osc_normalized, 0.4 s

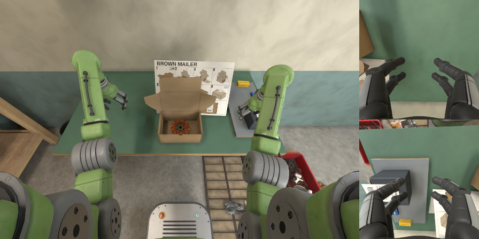R 524 -339 139, 10 -4 -99, -1 100 -4, 56, tips 18 -37 146, 18 35 147, -18 35 147, -18 -34 147. L 571 311 168, 14 0 -99, 0 100 0, 60, tips 18 38 147, 18 -38 146, -18 -38 146, -18 37 146. Base. Head 0 54. Camera 106 0 696, 58 0 -81, 0 -100 0

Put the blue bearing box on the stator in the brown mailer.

[0.144, -0.563, -0.003, -0.030, -0.059, 0.003, 0.09, 0.000, 0.000, 0.000, 0.000, 0.000, 0.000, 0.000, 0.000, 0.000, 0.000, 0.000, 0.000, 0.002, -0.002, 0.000, 0.000, 0.000, 0.000, 0.05, 0.000, 0.000, 0.000, 0.000, 0.000, 0.000, 0.000, 0.000, 0.000, 0.000, 0.000, 0.000, 0.000, 0.000, 0.000, 0.000, 0.000]
